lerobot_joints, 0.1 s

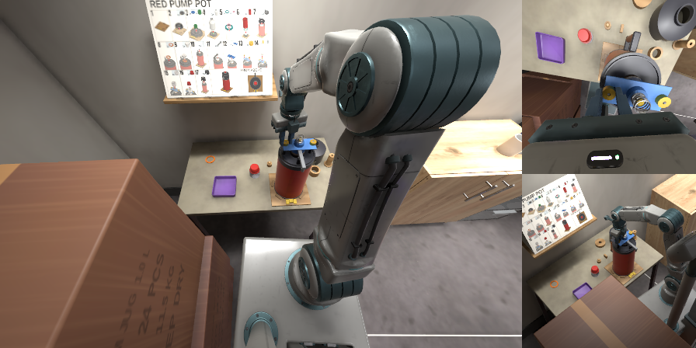R joints -11 12 -1 110 0 58 -11, 488 77 1046, 0 0 -100, 36 -93 0, 24. Torso joints 510. Base. Head 2 54. Camera -4 153 1512, 58 2 -81, 4 -100 0
{"j1.pos": -10.9, "j2.pos": 12.5, "j3.pos": -0.8, "j4.pos": 109.7, "j5.pos": 0.2, "j6.pos": 57.9, "j7.pos": -10.9, "grip.pos": 21, "t1.pos": 510.3, "forward.pos": 0.0, "left.pos": 0.0, "turn_left.pos": 0.0, "pan.pos": 2.2, "tilt.pos": 54.3}

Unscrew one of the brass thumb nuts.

{"j1.pos": -7.4, "j2.pos": 12.4, "j3.pos": 3.2, "j4.pos": 109.8, "j5.pos": -0.9, "j6.pos": 57.9, "j7.pos": -39.3, "grip.pos": 15, "t1.pos": 510.3, "forward.pos": 0.1, "left.pos": 0.0, "turn_left.pos": 0.0, "pan.pos": 2.1, "tilt.pos": 54.3}
